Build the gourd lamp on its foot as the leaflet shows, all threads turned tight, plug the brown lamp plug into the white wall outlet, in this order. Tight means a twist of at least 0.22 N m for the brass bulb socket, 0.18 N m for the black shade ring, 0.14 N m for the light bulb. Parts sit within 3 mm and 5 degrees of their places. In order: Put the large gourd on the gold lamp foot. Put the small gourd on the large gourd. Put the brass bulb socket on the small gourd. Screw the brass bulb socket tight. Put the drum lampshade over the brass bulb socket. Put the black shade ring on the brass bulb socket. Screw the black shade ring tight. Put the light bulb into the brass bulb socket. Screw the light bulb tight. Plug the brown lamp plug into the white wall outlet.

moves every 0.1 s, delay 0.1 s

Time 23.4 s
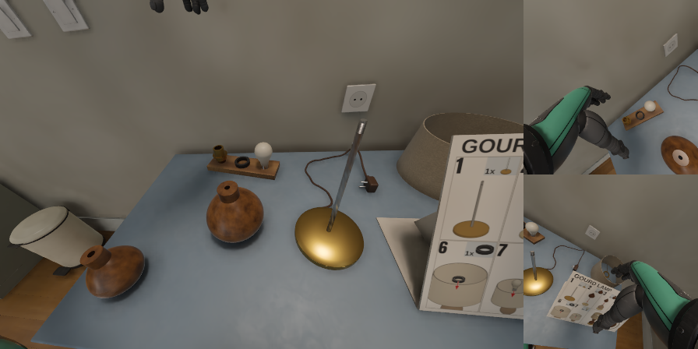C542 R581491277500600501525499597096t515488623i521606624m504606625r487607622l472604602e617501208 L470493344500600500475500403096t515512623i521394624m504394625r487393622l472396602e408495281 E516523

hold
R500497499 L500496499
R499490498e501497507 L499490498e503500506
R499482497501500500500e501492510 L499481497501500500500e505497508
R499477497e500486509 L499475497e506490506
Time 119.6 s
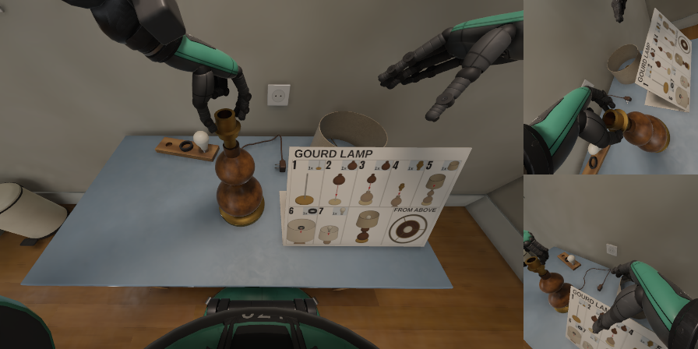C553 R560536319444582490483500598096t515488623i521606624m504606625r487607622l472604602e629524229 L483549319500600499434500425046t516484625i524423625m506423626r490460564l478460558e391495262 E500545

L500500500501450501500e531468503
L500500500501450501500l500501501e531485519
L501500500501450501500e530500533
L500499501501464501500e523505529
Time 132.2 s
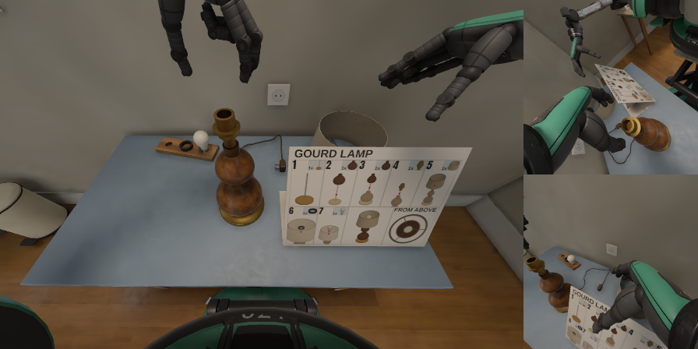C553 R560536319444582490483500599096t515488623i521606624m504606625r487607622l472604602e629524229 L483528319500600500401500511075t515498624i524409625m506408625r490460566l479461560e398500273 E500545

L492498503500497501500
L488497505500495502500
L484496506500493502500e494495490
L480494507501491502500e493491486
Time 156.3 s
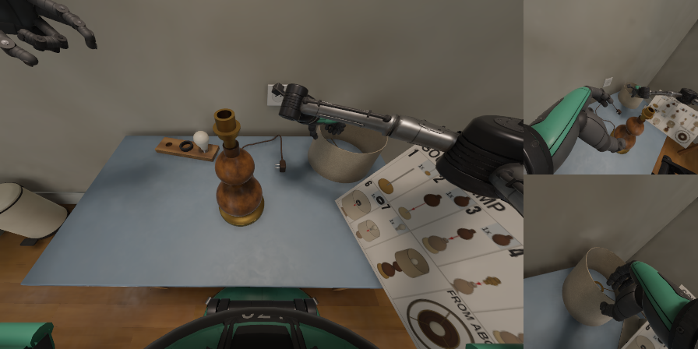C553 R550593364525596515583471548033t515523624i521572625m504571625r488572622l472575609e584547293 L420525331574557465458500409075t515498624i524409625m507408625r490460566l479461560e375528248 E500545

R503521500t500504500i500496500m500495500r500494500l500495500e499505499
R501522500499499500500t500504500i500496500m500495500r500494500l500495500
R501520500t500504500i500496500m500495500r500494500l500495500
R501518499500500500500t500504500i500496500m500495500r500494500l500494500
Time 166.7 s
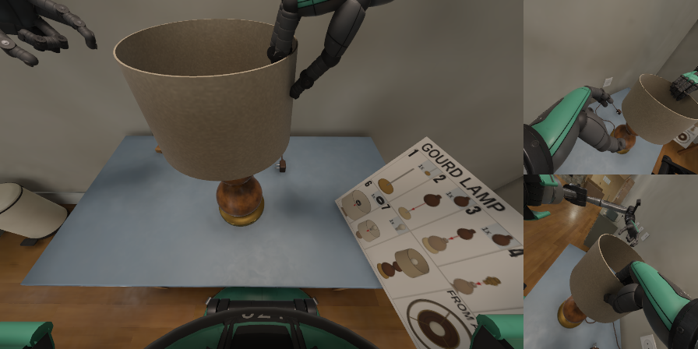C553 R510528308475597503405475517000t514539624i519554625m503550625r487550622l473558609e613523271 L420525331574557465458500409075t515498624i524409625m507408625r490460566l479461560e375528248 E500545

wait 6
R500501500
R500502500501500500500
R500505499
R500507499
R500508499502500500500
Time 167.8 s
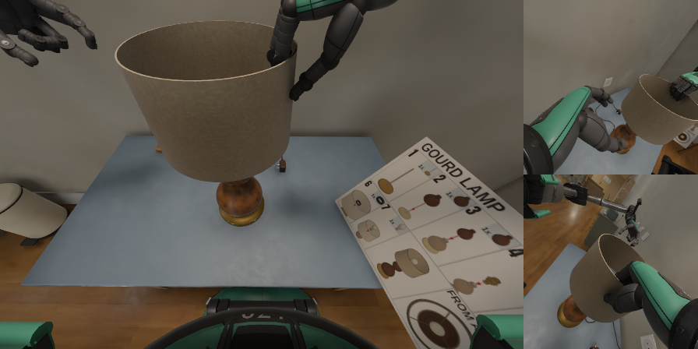C553 R510529308475597503405475517000t514539624i519554625m503550625r487550622l473558609e613523271 L420525331574557465458500409075t515498624i524409625m507408625r490460566l479461560e375528248 E500545

R500507499
R500506499
R500504499
hold
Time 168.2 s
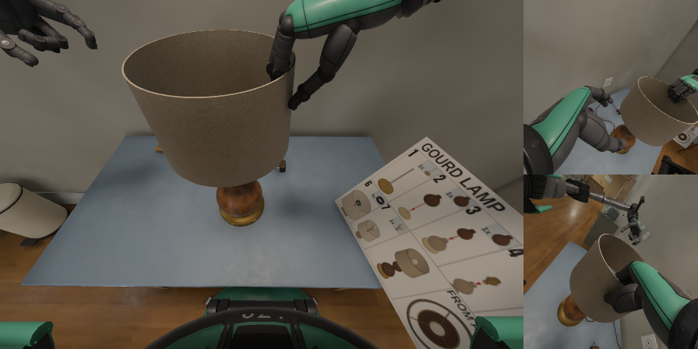C553 R510532307476597504404476516000t514539624i519554625m503550625r487550622l473558609e614525271 L420525331574557465458500409075t515498624i524409625m507408625r490460566l479461560e375528248 E500545

hold
hold
R500500500500501500500t498520491i501488495m501493496r500498499
Rt500501500i500499500m500499500r500499500
Rt500499500i500501500m500501500r500501500l500501500
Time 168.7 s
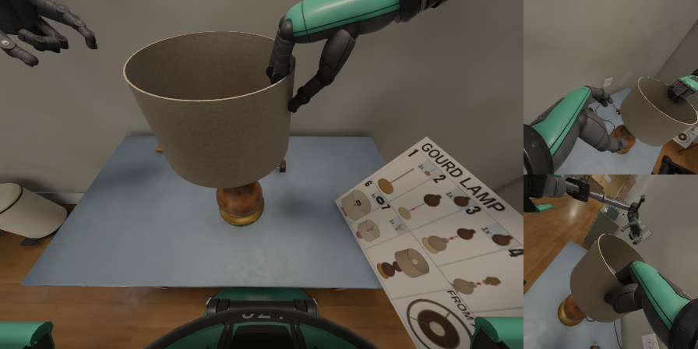C553 R510533307476597504404476517000t515539624i520554625m503550625r487551622l473558609e614525270 L420525331574557465458500409075t515498624i524409625m507408625r490460566l479461560e375528248 E500545

Rt500499500i499502500m500502500r500502500l500502500
R500499500500501500500t499499499i499502499m500502499r500503500l500503500
Rt499498499i499503499m500503499r500503500l500504500
R500500500500501500500t500492500i500509500m500511500r501509499l500509500
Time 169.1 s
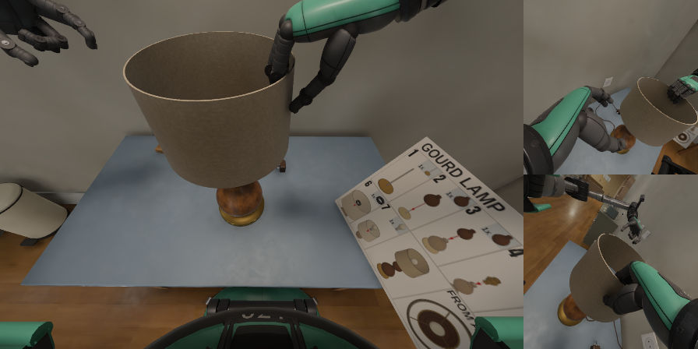C553 R510533307476597505405476518003t515536624i519557625m503553625r487553622l473560609e614525270 L420525331574557465458500409075t515498624i524409625m507408625r490460566l479461560e375528248 E500545

Rt500487500i501514500m501516500r501514500l500511501
R500497500500499500500t501484501i502516501m501518501r500517500l499515501
R500492500500498500500t500486500i502514500m501515500r500517500l500513500
R500482500i501508500l500509500
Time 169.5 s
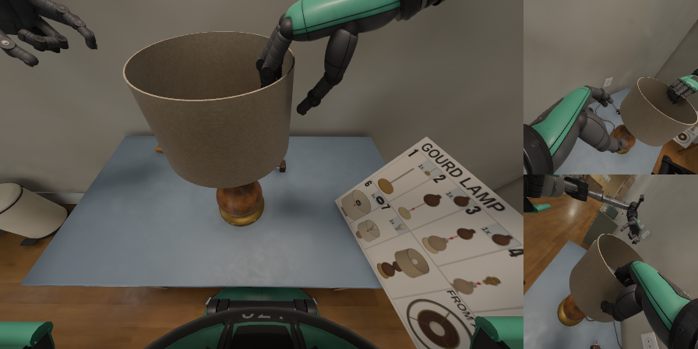C553 R510532307476597505405476517035t515522624i520572625m503571625r487569622l472575610e614525270 L420525331574557465458500409075t515498624i524409625m507408625r490460566l479461560e375528248 E500545

R500474500t500496500i501503500r500506500l501503500e496489504
R500469500e494485505
R500469500
R500475500
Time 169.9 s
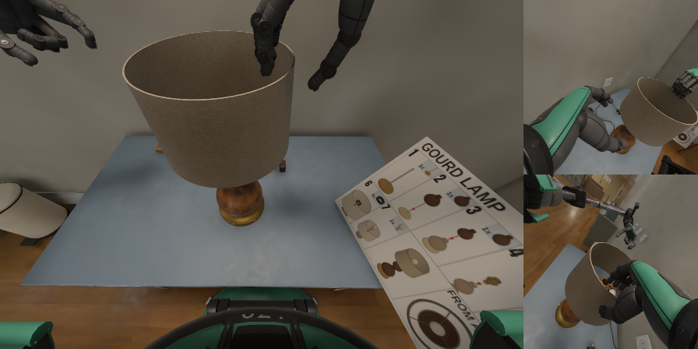C553 R510521307476597505404476517047t515516624i521578625m504578625r487578622l473580610e612520272 L420524331574557465458500409075t515498624i524409625m507408625r490460566l479461560e375528248 E500545

R500483500
R500492499
R500497499
hold
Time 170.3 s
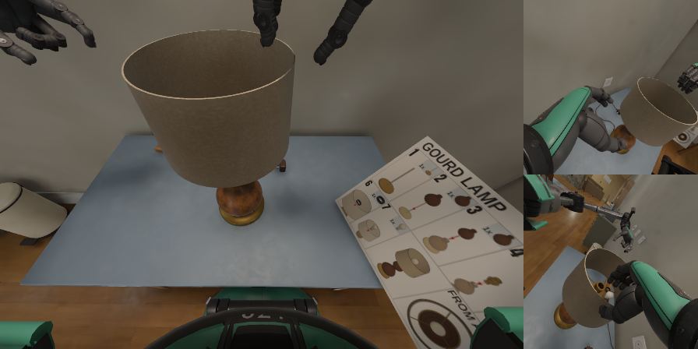C553 R510515307476597504404476517047t515516624i521578625m504578625r487578622l473580610e610517274 L420524331574557465458500409075t515498624i524409625m507408625r490460566l479461560e375528248 E500545

hold
R500496501499501500500 L500501503500500501500
R502491501498503500500 L500503507501499502500
R506485502496505499500 L500507513502498504500
R510482504494506499500 L499513519503497506500
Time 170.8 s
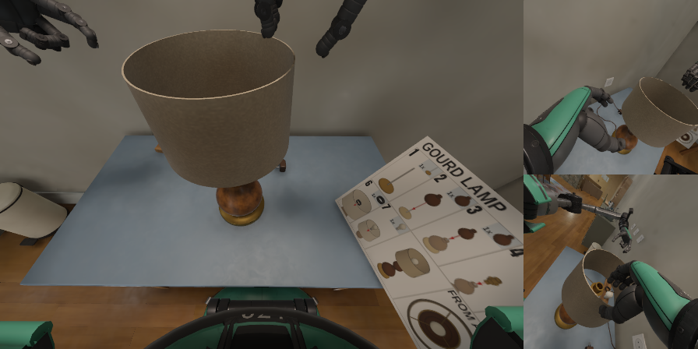C553 R510512307476597503405476520047t515516624i521578625m504578625r487578622l473580610e610516274 L420525333573559467459500409075t515498624i524409625m507408625r490460566l479461560e375528249 E500545

R517481507492509499500 L499520525503496508500
R523484509490511499500 L500527531504495510500
R530494511489512500500e510498487 L500532534504494511500
R535506512488513500500 L500535534505494512500
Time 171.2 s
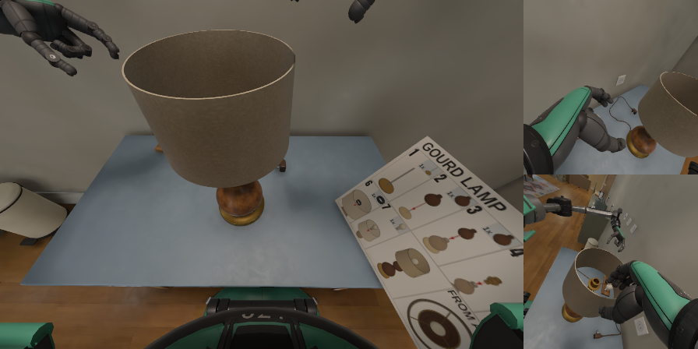C553 R518505310477597494408481535047t515516624i521578625m504578625r487578622l473580610e610514273 L420535344567569474464500407075t515498624i524409625m507408625r490460566l479461560e377529254 E500545

R536518512488513501500 L500537532505494513500
R534528512488513501500 L500538531505494513500
R531536510488513502500 L500539530504493513500
R527540509488513502500 L500540529504493513500
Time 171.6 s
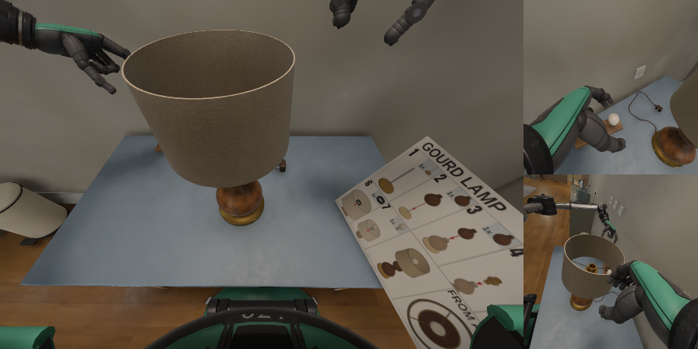C553 R532514315473595482417487555047t515516624i521578625m504578625r487578622l473580610e616518266 L419551358556581483472500404075t515498624i524409625m507408625r490460566l479461560e380531261 E500545

R523543508488514503500 L500542527503494513500
R520545506488513504500 L500543526503494513500
R516545505489513504500 L500545525503493513500
R513544503490512504500 L500546523503493514500
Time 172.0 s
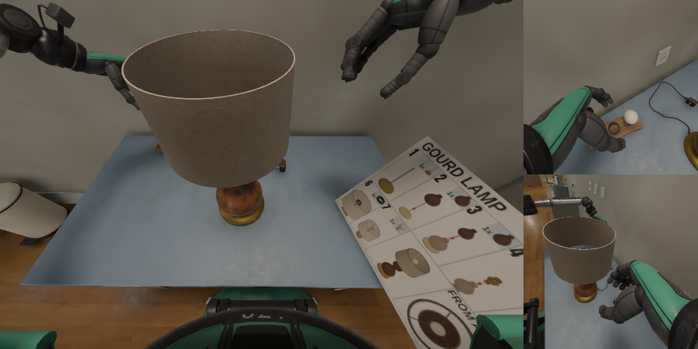C553 R541532317463589472430494571047t515516624i521578625m504578625r487578622l473580610e623525256 L418569370541591491480499402075t515498624i524409625m507408625r490460566l479461560e384534267 E500545

R509537502492510504500 L501547521503494514500e510506512
R506530501493508503500 L501549519503494514500e511506513
R503520501495506502500 L501550517503493514500e512508513
R501513500497504501500 L501552514502493514500e513511513
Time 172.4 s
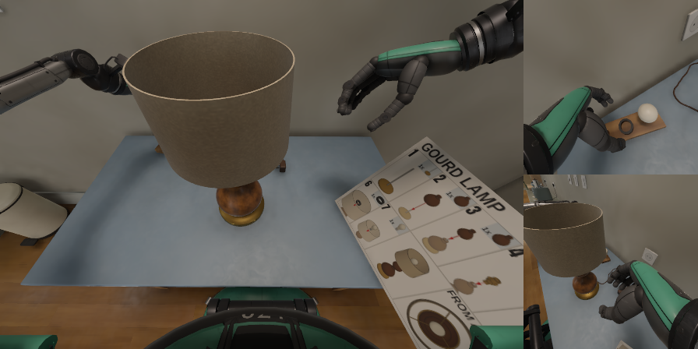C553 R544547319455583467441499580047t515516624i521578625m504578625r487578622l473580610e626529248 L418589379523597497489499401075t515498624i524409625m507408625r490460566l479461560e388537273 E500545

R500506500 L501550511501494513500e514511513
L501548508501494512500
L501540506501495510500
L501533503501496508500
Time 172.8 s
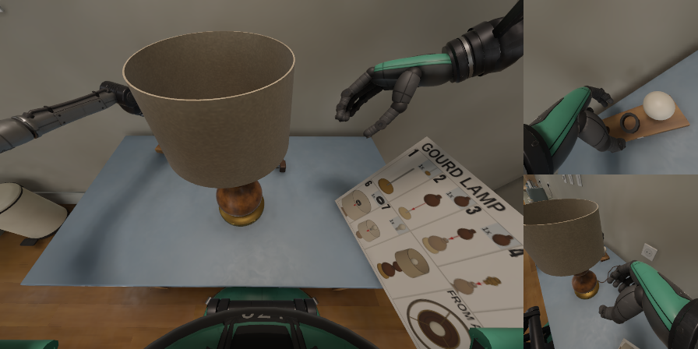C553 R545549319453582467443500582047t515516624i521578625m504578625r487578622l473580610e626530247 L418610383506600499497499400075t515498624i524409625m507408625r490460566l479461560e394542278 E500545

L501522502501498505500
L500514500501499503500
L500505500
hold
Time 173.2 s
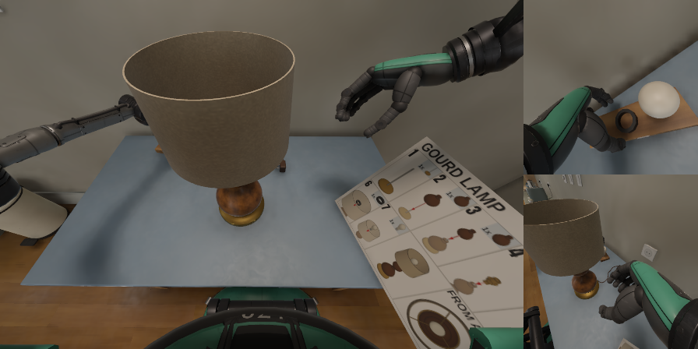C553 R545549319454582467442500582047t515516624i521578625m504578625r487578622l473580610e626530247 L418618384500600500500500400075t515498624i524409625m507408625r490460566l479461560e398545281 E500545

hold
hold
L500503500t500494500i500506500m500505500
L502506500
L504511500t500494500i500506500m500505500
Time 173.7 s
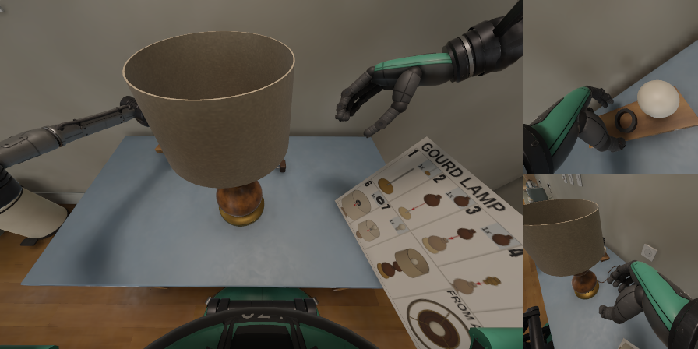C553 R545549319454582467442500582047t515516624i521578625m504578625r487578622l473580610e626530247 L418619384500600500500500400069t515495624i524412625m506410625r490460566l479461560e398546281 E500545

L505515501499500500500t500495500i500506500m500505500
L504518501t500495500i500506500m500505500
L502517501t500495500i500505500m500505500
L501514500t500496500i500505500m500505500
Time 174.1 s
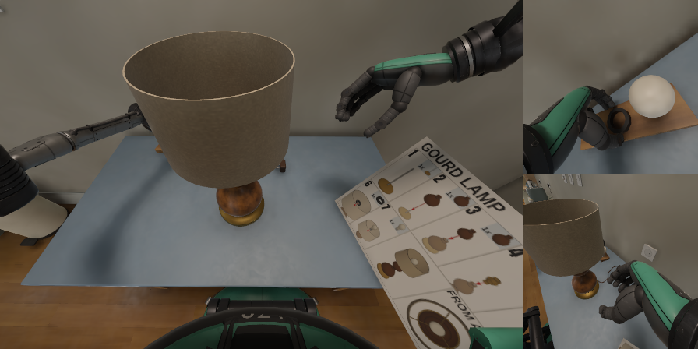C553 R545549319454582467442500582047t515516624i521578625m504578625r487578622l473580610e626530247 L420626384500600499500499400056t515489624i524419625m506417625r490460566l479461560e400548282 E500545

L500508500t500496500i500500501m500505500
Lt500501500i500499500m500505500
Lt500501500m500504500
Lt500496500i500503499m500501500
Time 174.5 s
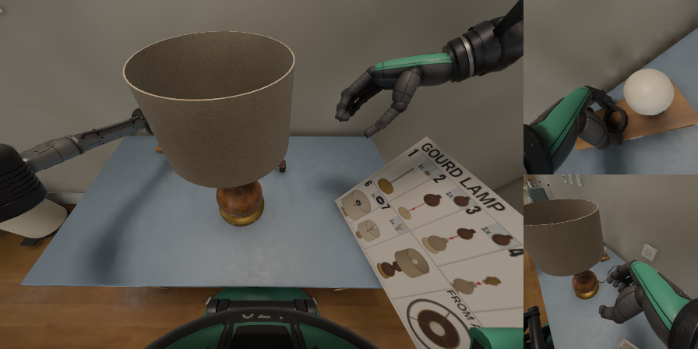C553 R545549319454582467442500582047t515516624i521578625m504578625r487578622l473580610e626530247 L420628385500600499500499400052t515488624i524420626m506422625r490460566l479461560e402550283 E500545

Lt501489500i499505500m500502500r500500498l500499498
Lt501483498i499507499m500504499r500500497l501500497
Li499507499m500505499l501500497
Lt501485498i499509499m500507498r500500497l501499497
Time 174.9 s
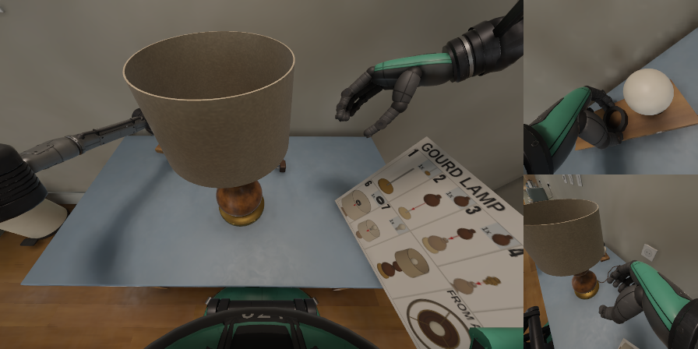C553 R545549319454582467442500582047t515516624i521578625m504578625r487578622l473580610e626530247 L420629384500600499500499400049t515486624i524421625m506422625r490460564l479461557e402550283 E500545

Lr500500497l501500497
Lr500500497l500500498
Lr500500497l500500498
hold
Lr500499497l500499498
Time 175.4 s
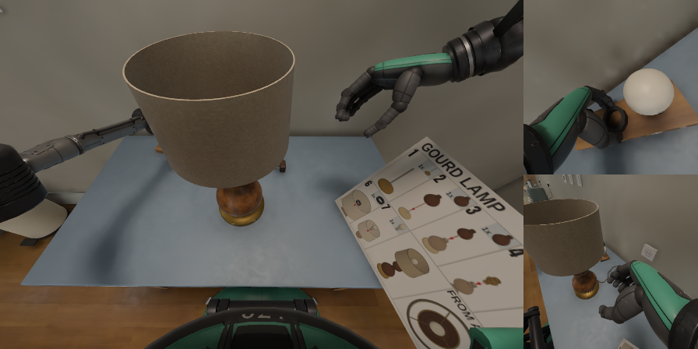C553 R545549319454582467442500582047t515516624i521578625m504578625r487578622l473580610e626530247 L420629384500600499500499400049t515486624i524421625m506422625r491460559l479460553e402550283 E500545

hold
hold
L500498500r499499499l500499499
L500495499
L499487499501498500500e493491498
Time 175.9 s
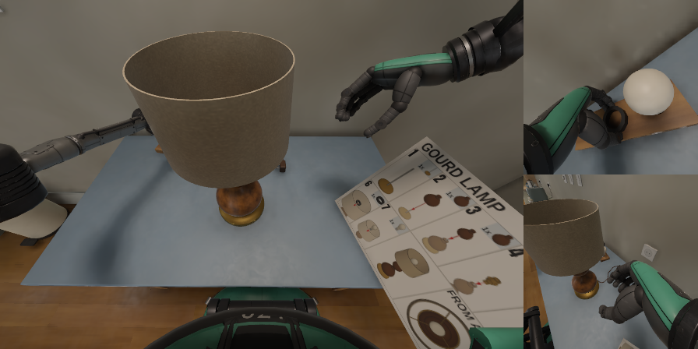C553 R545549319454582467442500582047t515516624i521578625m504578625r487578622l473580610e626530247 L420628384500600499500499400049t515486624i524421625m506422625r490459557l479459552e402550283 E500545

L498479497501496500500r500499499l500499499e489486495
L497468495500494500500e486483494
L496460493499492500500e485481492
L495453491499490500500e484480490
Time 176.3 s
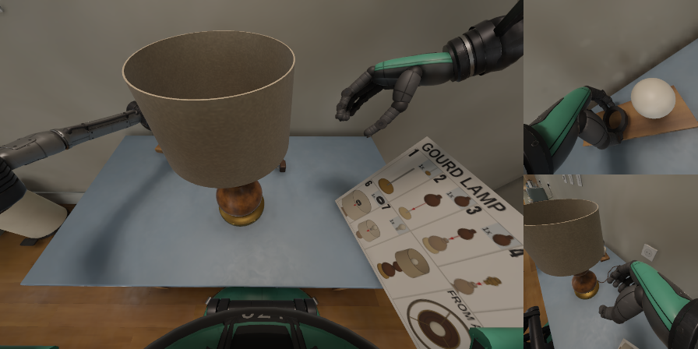C553 R545549319454582467442500582047t515516624i521578625m504578625r487578622l473580610e626530247 L419620383500600500505500400049t515486624i524421625m506422625r490458556l478458551e398545281 E500545

L494448490500488499500e485479490
L495446488500487499500e486479489
L496445487500486500500e489479491
L497446486499486500500
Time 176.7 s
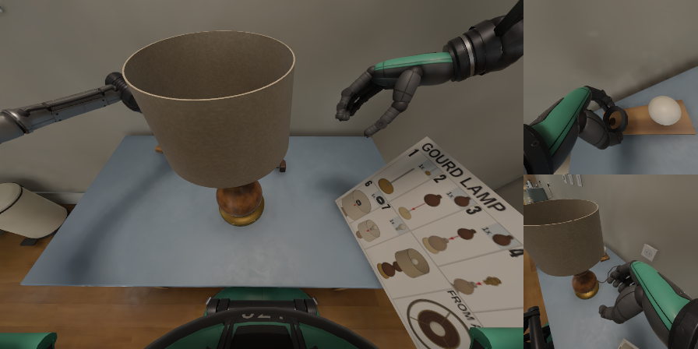C553 R545549319454582467442500582047t515516624i521578625m504578625r487578622l473580610e626530247 L417600379501600501521500402049t515486624i524421625m506422625r490458556l478458551e391537276 E500545

L498445486499487500500
L499446484499487500500
L500447483499487500500
L502448482499487500500
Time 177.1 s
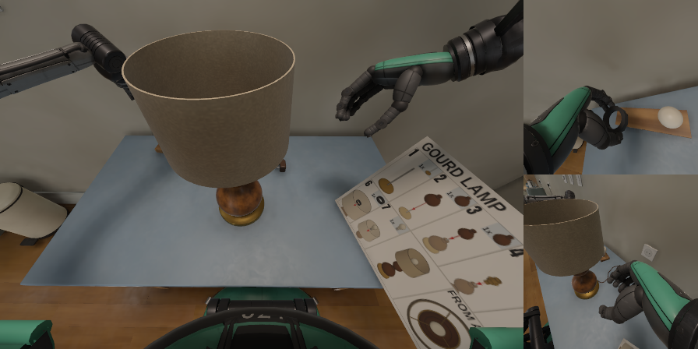C553 R545549319454582467442500582047t515516624i521578625m504578625r487578622l473580610e626530247 L416577373500600501540501408049t515486624i524421625m506422625r490458556l478458551e388529272 E500545

L504449481499487500500e501480499
L506449480499487500500
L507450478499487500500
L509451476499487500500
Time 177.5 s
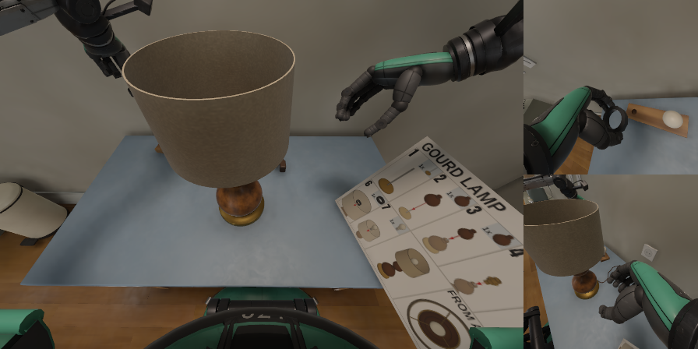C553 R545549319454582467442500582047t515516624i521578625m504578625r487578622l473580610e626530247 L417556366500600501557501418049t515486624i524421625m506422625r490458556l478458551e387522271 E500545

L511451475499487500500
L514452474499487500500e509479504
L517454472499487500500e511477505
L519457471499487500500e512471502
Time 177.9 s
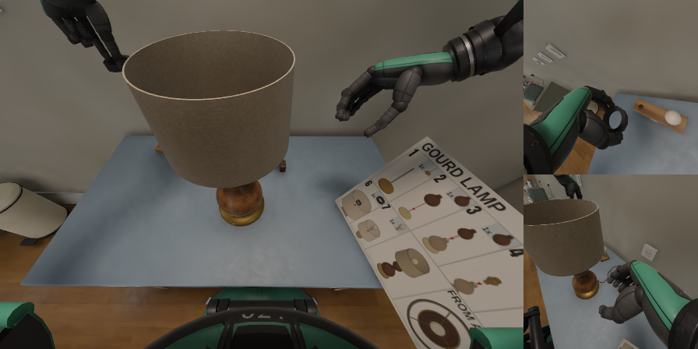C553 R545549319454582467442500582047t515516624i521578625m504578625r487578622l473580610e626530247 L421536355500600501571501430049t515486624i524421625m506422625r490458556l478458551e390515272 E500545

L522460470498487500500e514464498
L525461469499487500500e517452491
L528464467499487500500e521445483
L531468465499487500500e525444479
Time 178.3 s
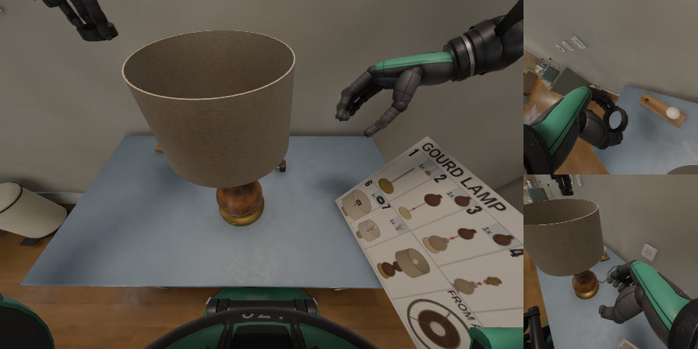C553 R545549319454582467442500582047t515516624i521578625m504578625r487578622l473580610e626530247 L430520343500600501583501445049t515486624i524421625m506422625r490458556l478458551e395501271 E500545

R501500499 L534473465499487500500e530448478
L537478467499487500500e534453478
L539484468499487499500e537460480
L542490471499487499500e539467484
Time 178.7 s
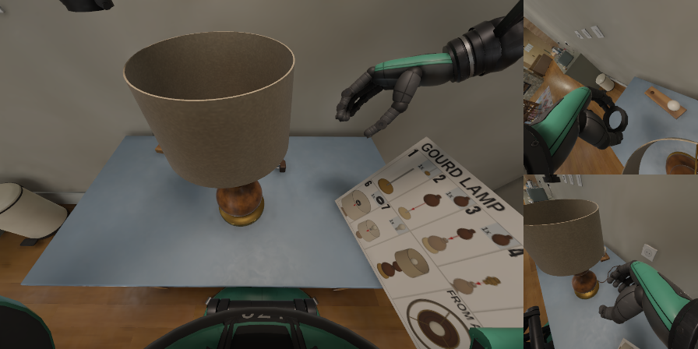C553 R545549319454582467442500582047t515516624i521578625m504578625r487578622l473580610e626530247 L443509329499600501592501461049t515486624i524421625m506422625r490458556l478458551e406479262 E500545

L545496474499487500500e541473489
L547504478499488500500e542480496
L547511483499488499500e541487501
L545518491499488499500e540494509
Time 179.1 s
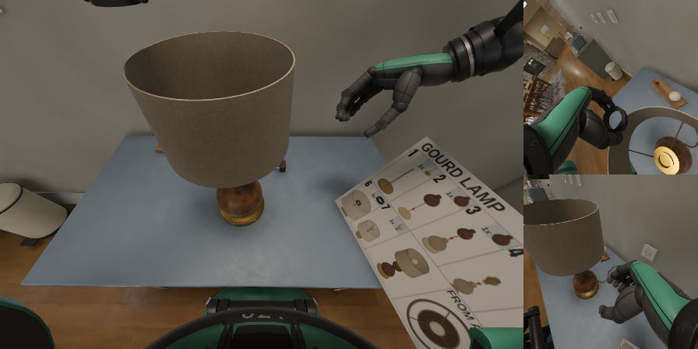C553 R545549319454582467442500582047t515516624i521578625m504578625r487578622l473580610e626530247 L461507318499600501598501479049t515486624i524421625m506422625r490458556l478458551e423468257 E500545

L542524497499488499500
L536530503499489500500
L528534505500491500500
L519535506500494499500t500485498i500509499m499507499r500499500
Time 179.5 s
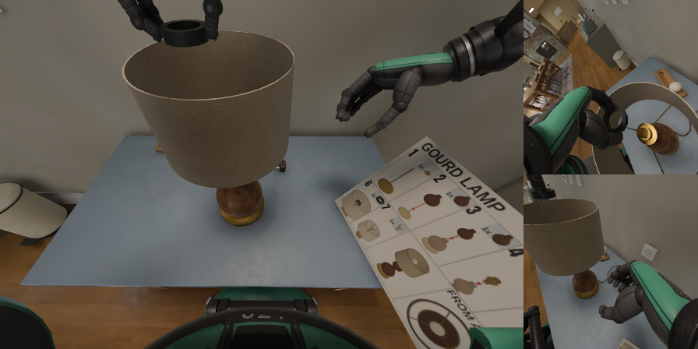C553 R545549319454582467442500582047t515516624i521578625m504578625r487578622l473580610e626530247 L478516316499600500600501497049t515486624i524421625m506422625r490458556l478458551e438467262 E500545

L512534505500496499500
L505530503
L502525501
L500518500
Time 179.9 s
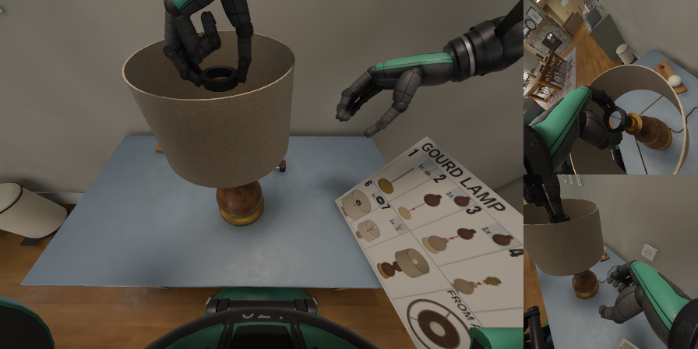C553 R545549319454582467442500582047t515516624i521578625m504578625r487578622l473580610e626530247 L484531318499600500600501504048t514485624i524421625m506422625r490457556l478458550e444471268 E500545

L500511499
hold
hold
hold
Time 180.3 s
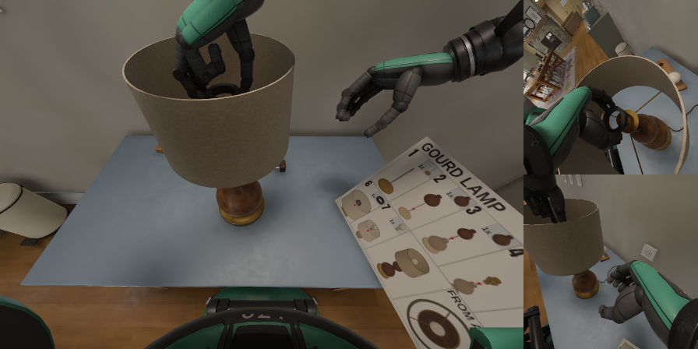C553 R545549319454582467442500582047t515516624i521578625m504578625r487578622l473580610e626530247 L484536318500600500600500503048t514485624i524421625m506422625r490457556l478458550e443472270 E500545

hold
L497503501500500496500
L495506501500500493500e480505505
L493508502501500491500e472509508
L492508502501500490500t503485498m501506499e472509505
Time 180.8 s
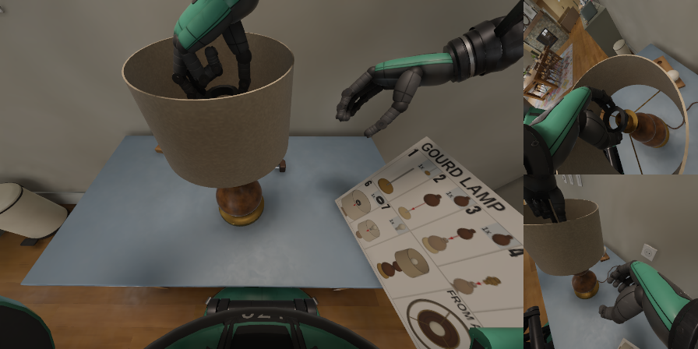C553 R545549319453582467442500582047t515516624i521578625m504578625r487578622l473580610e626530247 L484537318504600500600496503048t514485624i524421625m506422625r490457556l478458550e439472271 E500545

L492508502501500490500
L495507501500500491500
L497507501
L499507500500500498500
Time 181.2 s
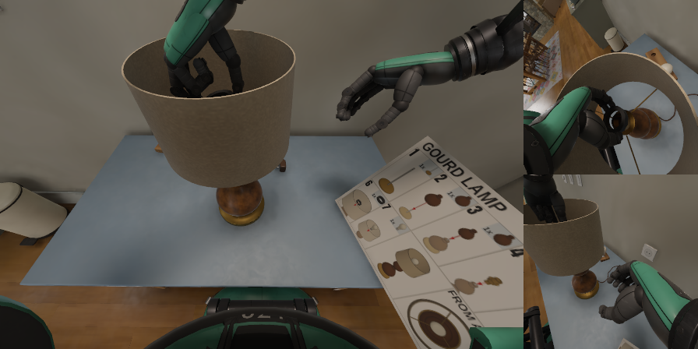C553 R545549318454582467442500582047t515516624i521578625m504578625r487578622l473580610e626530247 L481540319518598501598482503048t515486624i525421625m507422625r490457556l478458550e429475271 E500545

L502505500
L504502500
L505500500500500501500
L505500500500500503500
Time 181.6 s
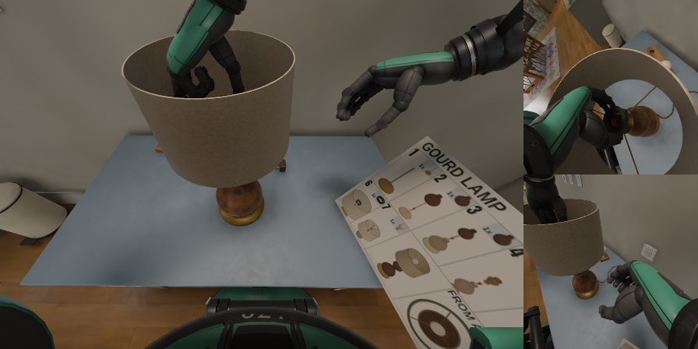C553 R545549318454582467442500582047t515516624i521578625m504578625r487578622l473580610e626530247 L482543319520598501598480503048t515486624i525421625m507422625r490457556l478458550e429476272 E500545

L505501500500500506500
L505502500500500510500
L505503500500500512500
L504504499500500511500
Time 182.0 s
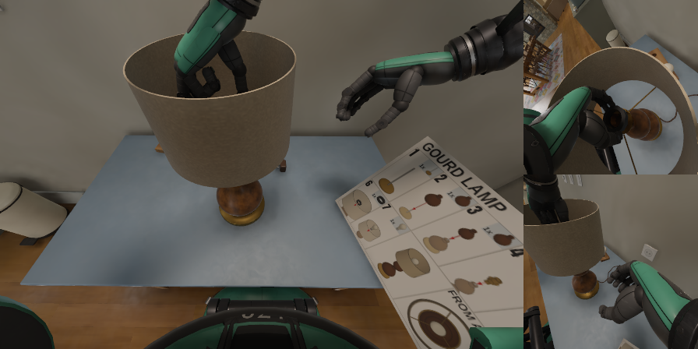C553 R545549318454582467442500582047t515516624i521578625m504578625r487578622l473580610e626530247 L483543319512599501599488503048t515485624i525421625m507422625r490457556l478458550e435476274 E500545

L502504499500500507500
hold
hold
hold
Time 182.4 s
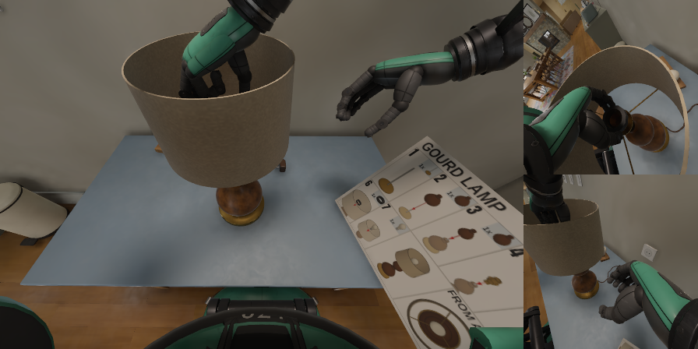C553 R545549318454582467442500582047t515516624i521578625m504578625r487578622l473580610e626530247 L483544319500600501600500503048t515485624i525421625m507422625r490457556l478458550e440476274 E500545

L500503500
L500505500
L500508499
L500510499499499499500
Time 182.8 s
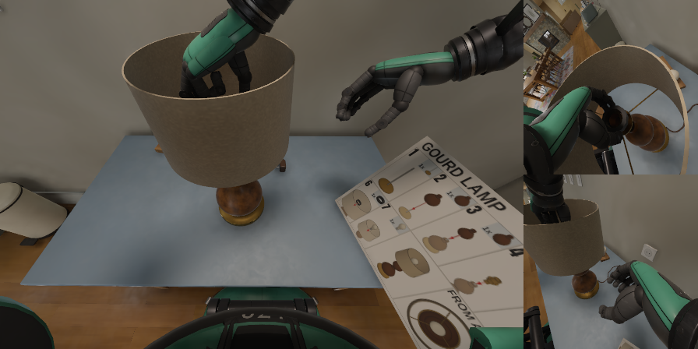C553 R545549319454582467442500582047t515516624i521578625m504578625r487578622l473580610e626530247 L483544319500600501600499503048t515485624i525421625m507422625r490457556l478458550e440476275 E500545

L500510500
L501508500
hold
hold
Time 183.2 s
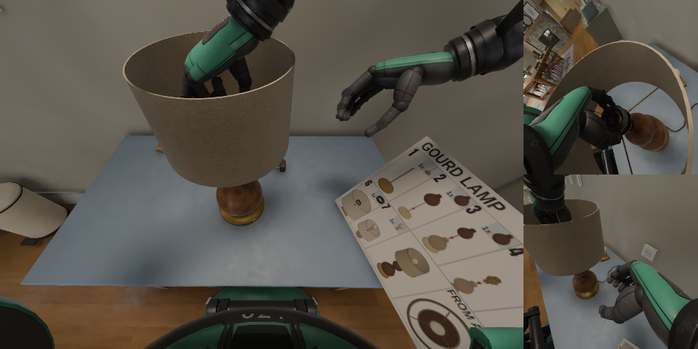C553 R545549319454582467442500582047t515516624i521578625m504578625r487578622l473580610e626530247 L483546319501600501600499504048t515485624i525421625m506422625r490457556l478458550e440476276 E500545

hold
Lt502487499i497510499m500507499
hold
L500505501500502500500
L501505501500508500500
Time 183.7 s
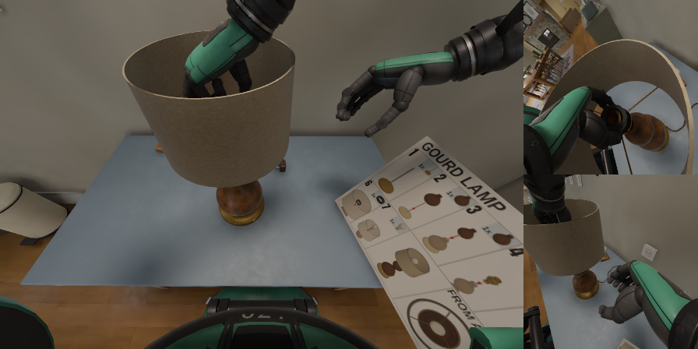C553 R545549319454582467442500582047t515516624i521578625m504578625r487578622l473580610e626530247 L483546319501600501600499504048t515485624i524421625m506422625r490457556l478458550e440476276 E500545

L501505500500526500500e489495494
L501504500499545500500e476494489
L501503500499555500500e464497488
L501504501500558500500t496487498e451510495
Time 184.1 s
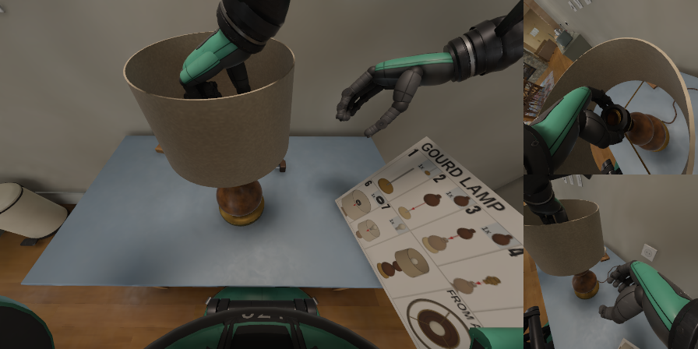C553 R545549319454582467442500582047t515516624i521578625m504578625r487578622l473580610e626530247 L483547319501600500592499461047t520484625i522419625m506424625r490457556l478458550e435475273 E500545

L502501501501559500500e444518496
L501500500500558499500t494488498i500511499m501504499
L500499499500558500500t499489498m500503499e444525487
L499500498501558500500
